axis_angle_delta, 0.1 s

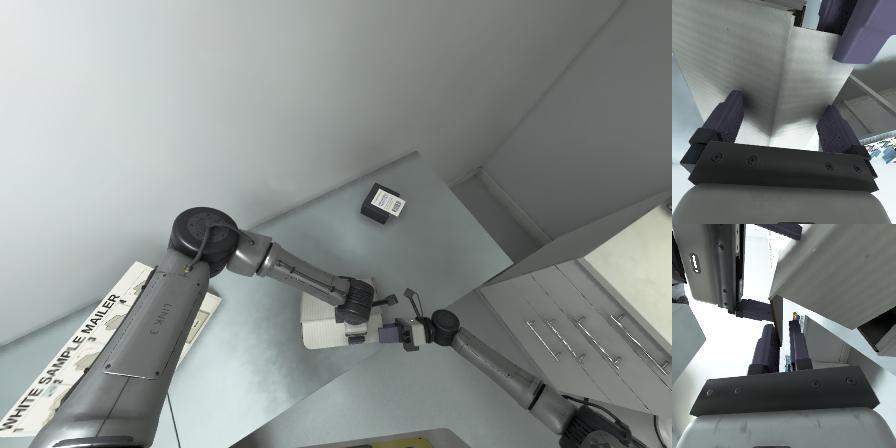R 204 -133 168, 1 100 0, 26 0 -96, 16. L 245 -56 180, -19 0 -98, -98 1 19, 92. Base. Head -6 66. Camera 219 -6 913, 40 -4 -91, -11 -99 0

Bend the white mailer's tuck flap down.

right position: 0.2 -2.0 0.1; rotation: -0.64 -0.51 0.58 0.9; gripper: 5.0
left position: 0.0 0.0 0.0
base: 0.0 0.0 0.0
head: 0.1 -0.1
